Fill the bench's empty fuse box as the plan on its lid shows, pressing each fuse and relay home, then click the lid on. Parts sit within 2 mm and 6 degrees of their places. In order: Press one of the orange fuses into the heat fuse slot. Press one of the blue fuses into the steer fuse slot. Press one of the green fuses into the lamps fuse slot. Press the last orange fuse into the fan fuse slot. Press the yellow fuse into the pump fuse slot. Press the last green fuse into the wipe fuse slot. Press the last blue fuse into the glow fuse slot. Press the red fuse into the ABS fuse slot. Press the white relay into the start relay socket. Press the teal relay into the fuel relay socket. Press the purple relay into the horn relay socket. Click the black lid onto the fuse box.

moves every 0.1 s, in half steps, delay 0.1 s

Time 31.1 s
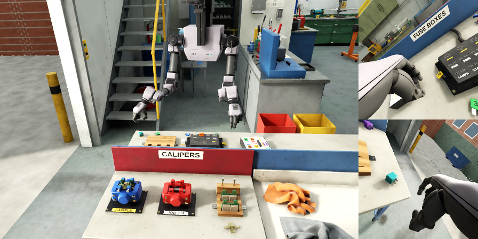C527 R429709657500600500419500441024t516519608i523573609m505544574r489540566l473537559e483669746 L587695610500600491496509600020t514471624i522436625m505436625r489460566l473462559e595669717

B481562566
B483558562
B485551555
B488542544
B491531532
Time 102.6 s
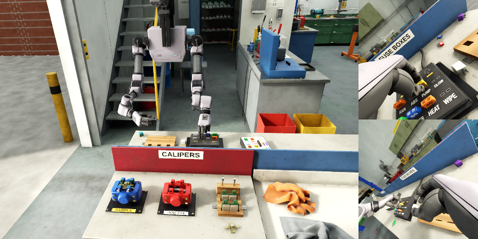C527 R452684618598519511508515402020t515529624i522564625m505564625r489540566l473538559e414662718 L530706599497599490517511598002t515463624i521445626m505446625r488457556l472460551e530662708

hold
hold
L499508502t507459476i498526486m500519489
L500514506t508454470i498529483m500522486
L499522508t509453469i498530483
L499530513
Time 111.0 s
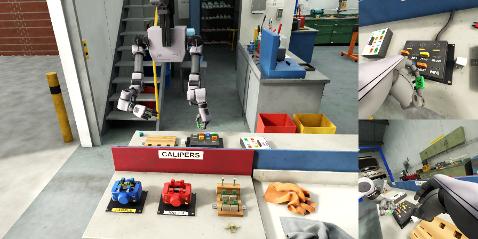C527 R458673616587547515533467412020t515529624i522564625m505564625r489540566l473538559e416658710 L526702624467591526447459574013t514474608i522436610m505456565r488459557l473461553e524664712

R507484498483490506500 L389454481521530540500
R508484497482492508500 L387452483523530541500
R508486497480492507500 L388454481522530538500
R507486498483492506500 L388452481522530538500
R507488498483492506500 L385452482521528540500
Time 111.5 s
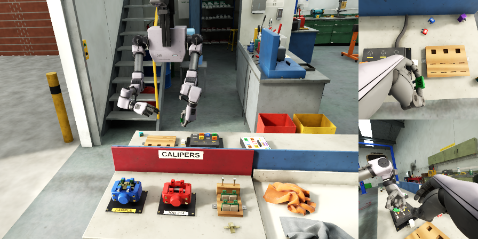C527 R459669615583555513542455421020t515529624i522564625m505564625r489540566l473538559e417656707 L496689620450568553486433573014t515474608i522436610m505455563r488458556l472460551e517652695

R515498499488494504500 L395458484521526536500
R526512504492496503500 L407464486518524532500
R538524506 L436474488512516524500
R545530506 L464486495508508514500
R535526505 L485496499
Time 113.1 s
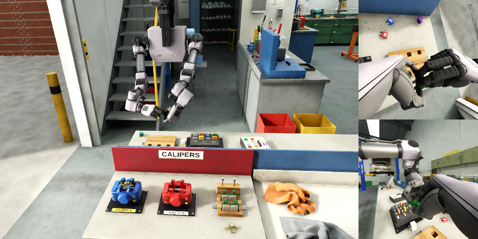C527 R470675616582557509544449426009t515535624i521559626m505558626r489540566l473538559e425657709 L472679617447544573520423561014t515474608i522436610m505455563r488458556l472460551e511632678

Rt500504500m500499500
Rt501509497i499494498m500495497r500500499l500500499
Rt502519492i499488495m500490494r500500497l500500498
Rt503526488i499483494m500485492l500500497
Ri499485494m500486493r500500497 B500501500
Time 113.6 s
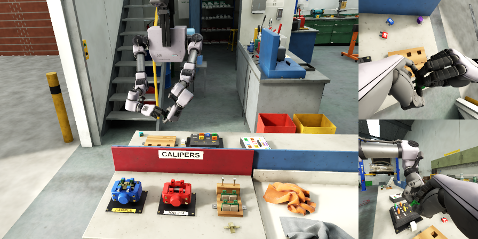C527 R470675616582557509544449426004t515538624i521557625m505556625r489540564l473538558e425657709 L472679617447543573520423561014t515474608i522436610m505455563r488458556l472460551e511632678

Ri499485494r500500497l500500498 B500505501
Rr500500497l500500498 B499513502
Rr500500497l500500498 B498523504
B497533505
Rr500501497l500501498 B496542506
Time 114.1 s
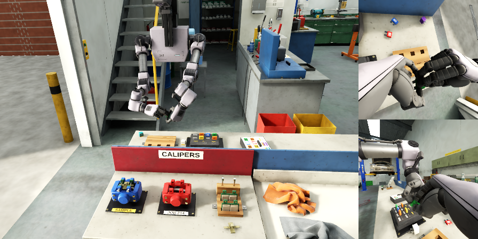C527 R478675616581557509544449426003t515538624i521556625m505556625r489540560l473538555e430657708 L480679617446543572520423561014t515474608i522436610m505455563r488458556l472460551e516632679

B495550507
B494557509
Rt504525488r500501499l500501498 B494563510
B494568511
B494572511
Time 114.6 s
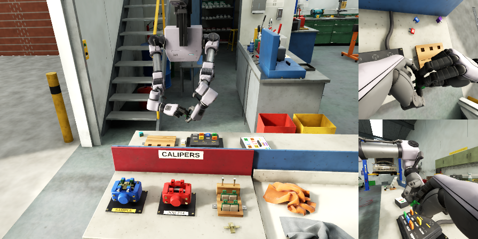C527 R510675617581557512547449428003t515538624i521556625m505556625r488541557l473539552e457657708 L512679618444543571518423562014t515474608i522436610m505455563r488458556l472460551e545632680

Rr500501499l500501499 B493572511
B493573511
B493572511
B493569511
B493566510
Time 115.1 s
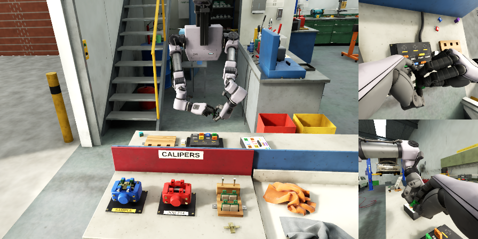C527 R554675619581557515549449430003t515538623i521556625m505556625r488542556l472540551e497657708 L556679620441543568516423562014t515474608i522436610m505455563r488458556l472460551e585632684

B494560509
B495554508
B496548507
B497538506
B497531505
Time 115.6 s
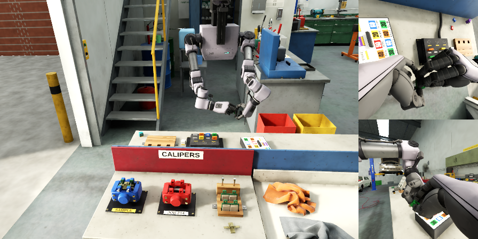C527 R587675622580557517551449431003t515538623i521556625m505556625r488542556l472540551e529657709 L589679623439544567514423563014t515474608i522436610m505455563r488458556l472460551e618632688

B498521504
B499511502
L496500499
hold
hold
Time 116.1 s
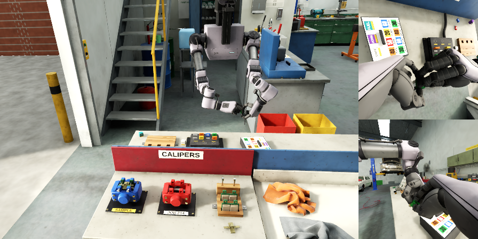C527 R596675623580557518552449432003t515538623i521556625m505556625r488542556l472540551e540657710 L598679624439543566513423563014t515474608i522436610m505455563r488458556l472460551e629632690

Lt503490497i499511494r500499499l500499499
hold
hold
L500500500t502491497i499510495
R498498499 L498498499t501495499i499505498
R494496498 L497496497t499500500i500500501
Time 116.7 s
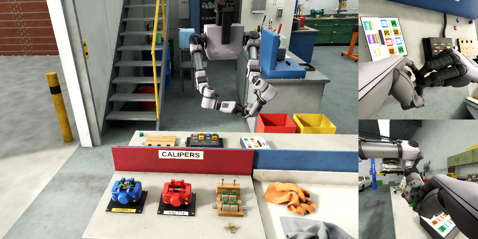C527 R596675623580557518552449432003t515538623i521556625m505556625r488542556l472540551e539657710 L598679624439544566513423563014t515474609i522436610m505455563r488457555l472460550e629632690

R486490497 L504492491t500501500i500499500
R476486495 L516490487498500499500
R460486493502506507500 L538490489491504496500t500501500i500499499
R442494491503516514500 L555494502482510491500t500503500i500496500m500501503r500501503l500501503
R412512490506530530500 L576500520471516487500t501506500i501493500m500501507r500503506l500501504
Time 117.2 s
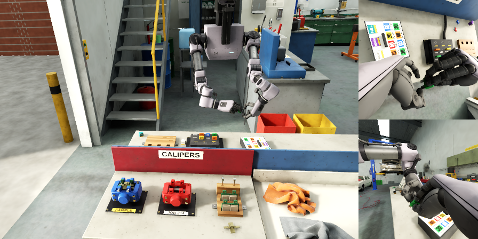C527 R591672622579558517552450431003t515538623i521556625m505556625r488542556l472540551e537657709 L601677622440546565513425565016t515475609i523435610m505455563r488457555l472460550e630630688

R390530490510540542500 L589506536464520482500i501493500m500502507r500502507l500501504
R375536486511548551500 L601510545458524480500t500502500m500500506r500502506l500501505
R375536485511550551500 L599510544458524480500m500500504r500500505
R376536483510550553500 L598510541458524480500m500499503r500500503l500501504
R378540483510550553500 L597512543458524480500m500500502r500500502l500501502
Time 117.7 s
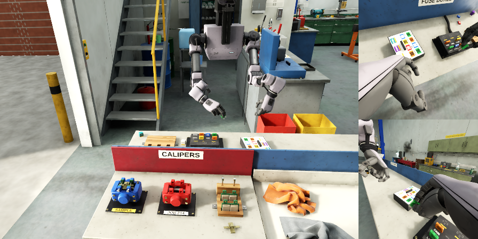C527 R562680618556583498538472412003t515538623i521556625m505556625r488542556l472540551e531663718 L624679630460574554516447583024t515481609i523427610m505457572r489460564l473461557e637648702

R379540482510550553500 L597512543460524481500
R379542482510550553500 L601512545458522480500
R391540482510546547500 L601514545458522480500
R415538487508536540500 L598514546458522480500
R445542492505522526500 L594514544460522481500
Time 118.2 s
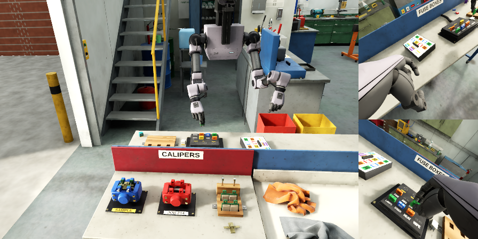C527 R530690613514599491505490401003t515538623i521556625m505556625r488542556l472540551e531663719 L650683640484595528527477594024t515480609i523426610m505457574r489460566l473462559e652662722

R474548494501512513500 L589512540462520481500
R492542499500504506500 L563510531473516487500
R500526500 L540506519483510494500
L519504507493504497500
L508502501496502499500
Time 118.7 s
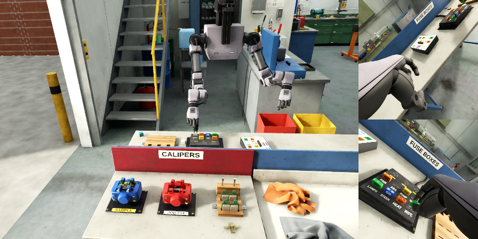C527 R522700612501600492495492400003t515538623i521556625m505556625r488542556l472540551e532663719 L670686648500600502540499592024t515480609i523426610m505457574r489460566l473462559e674664744

L500502500
hold
hold
hold
R497510497
R496520494498502499500
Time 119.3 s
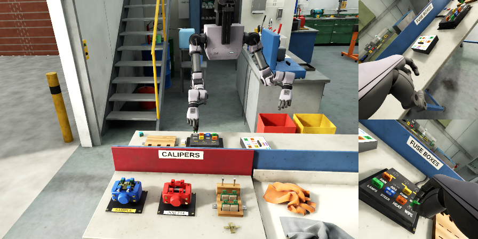C527 R522700612500600492495492400003t515538623i521556625m505556625r488542556l472540551e532663719 L671686648500600500541500591024t515480609i523426610m505457574r489460566l473462559e676663746

R494522493
R496520494t504524490i499484494r500501500
R497516497
R498516499
hold
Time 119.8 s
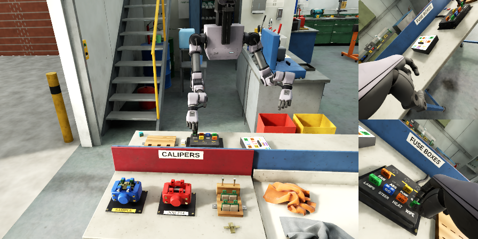C527 R521705610501600491494491401003t515537624i521556626m505555625r488543556l472540551e531663719 L671686648500600500541500591024t515480609i523426610m505457574r489460566l473462559e676663746

R499508502
hold
hold
R500510504t505531485i499482491m500485491
R500516506t508544472i498475486m500478486
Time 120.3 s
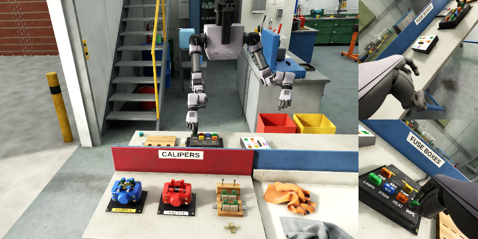C527 R521706610501600491494491401003t515537624i521556626m505555625r488543556l472540551e531663719 L671686648500600500541500591024t515480609i523426610m505457574r489460566l473462559e676663746

R501526509t508545470i498474485m500477485
R501534513t509546470i498473486m500476485
R502538518i498472485
R502538518
R501538520t508546469i498473486
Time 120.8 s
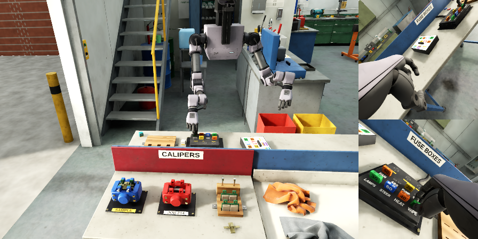C527 R521708610500599489494489401002t515539623i521556625m505555625r488543556l472540551e531664720 L671686648500600500541500591024t515480609i523426610m505457574r489460566l473462559e676663746

R501538520
hold
hold
R500526511504500500500t504526488i499485494m500487493 L515502510500486500500
R500514506t500499500i500499500m500499500 L531506514500470500500
R501506503502500501500i500501500m500501500 L552512522502450501500
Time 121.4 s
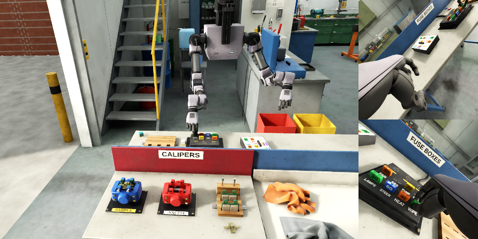C527 R521708610500599489494489401002t514539623i521556625m505556625r488543556l472540551e531664721 L671686648500600500538500593024t515480609i523426610m505457574r489460566l473462559e676663747

R500500500500500500500 L562514522500438500500
R500482500t500500499i500500499 L568514524500432500500
R500462500i500501500m500500499 L570514524500430500500
R501448498t500496499i500504499m500504499 L571514523500428500500
R502448501t500493501i501507500m500507500r500498504l500499504 L571516523501430498500
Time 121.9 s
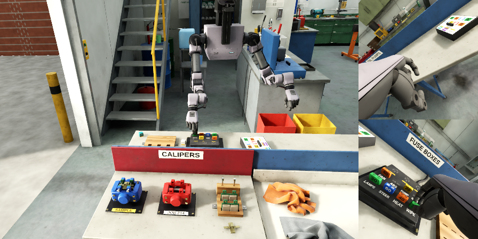C527 R521704610501599489494489401006t514537623i521558625m505558625r488543556l472540551e531663720 L687689654499600500486500599024t515480609i523426610m505457574r489460566l473462559e680663756

R500460500i500505500m500506501r500499505l501497505 L568516524501430498500
R500470500r500499505l501498506 L568516524501430498500
R500482500t501499501r500499505l500499505 L569516522501430498500
R500488500t501499501r500499504 L571516523501428498500
Rr500499504l500500502 L571514523501430498500
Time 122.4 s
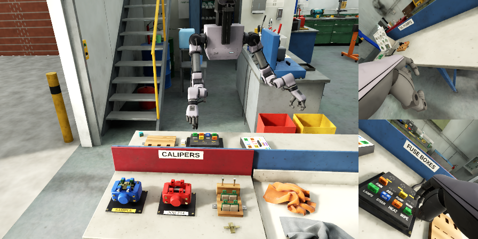C527 R521695611501599489494489401019t514530624i522564625m505564625r488542562l473538557e531663719 L705693659499600500431499572024t515480609i523426610m505457574r489460566l473462559e680663757

R500498500r500499502 L569514522501430498500
L569516522500430500500
L569516522500430500500
L570514524501428498500
L568514524503430499500
